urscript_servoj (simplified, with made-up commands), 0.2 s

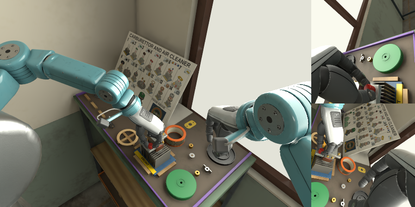R joints 125 63 -74 109 106 -83 11, 479 -243 265, 0 0 -100, 75 66 0, 15, tips 15 26 124, 15 68 125, 6 43 74. L joints 124 18 -100 99 99 -47 13, 494 -64 127, 4 0 -100, -35 93 -1, 1, tips 16 -36 124, 16 -59 125, 7 -45 63. Torso joints 197. Base. Camera 161 -267 620, 66 38 -64, 53 -85 4
right: servoj([2.1877, 1.1017, -1.2893, 1.8980, 1.8525, -1.4543, 0.1904])
right: rq_move(215)
right: set_thumb([0.015, 0.026, 0.124])
right: set_index([0.015, 0.068, 0.125])
right: set_middle([0.006, 0.043, 0.074])
left: servoj([2.1626, 0.3090, -1.7501, 1.7264, 1.7270, -0.8182, 0.2239])
left: rq_move(252)
left: set_thumb([0.016, -0.036, 0.124])
left: set_index([0.016, -0.059, 0.125])
left: set_middle([0.007, -0.045, 0.063])
set_torso([0.197])
set_base([0.000, 0.000, 0.0000])

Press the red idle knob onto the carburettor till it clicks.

right: set_thumb([0.016, 0.026, 0.124])
right: set_middle([0.006, 0.044, 0.074])
left: servoj([2.1615, 0.3083, -1.7511, 1.7262, 1.7265, -0.8185, 0.2228])
left: rq_move(247)
left: set_thumb([0.016, -0.035, 0.124])
left: set_index([0.016, -0.061, 0.125])
